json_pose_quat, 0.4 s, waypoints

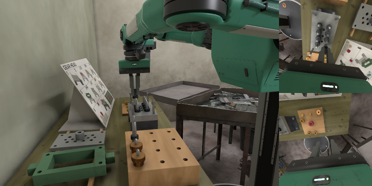R 420 -290 1048, 1 1 -100, 0 -100 -1, 36. L 522 -38 973, 0 -1 -100, 100 -6 0, 8. Camera 617 655 1141, -16 -96 -24, -99 17 -4
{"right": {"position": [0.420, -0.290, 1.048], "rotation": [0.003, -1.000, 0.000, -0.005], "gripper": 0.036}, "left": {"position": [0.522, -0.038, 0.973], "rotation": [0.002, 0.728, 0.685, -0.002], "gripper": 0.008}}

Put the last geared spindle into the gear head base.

{"left": {"position": [0.521, -0.037, 0.966], "rotation": [0.003, 0.728, 0.685, -0.002], "gripper": 0.000}}
